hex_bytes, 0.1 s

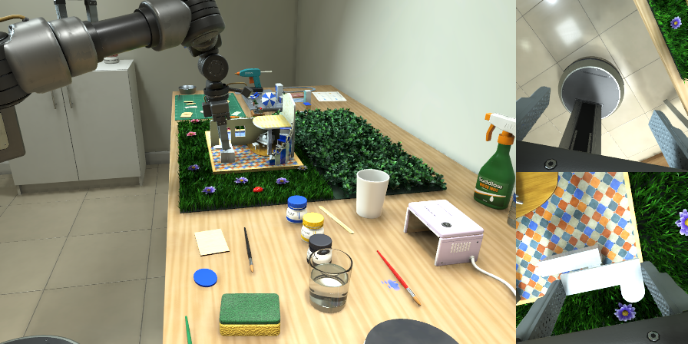R -99 393 1130, 10 99 2, 17 0 -98, 84. L -444 94 1089, 0 100 0, 82 0 -57, 110. Camera 1246, 0 40 92, 100 0 0

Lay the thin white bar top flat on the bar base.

8007FF8008008008004858007FF800800800800000
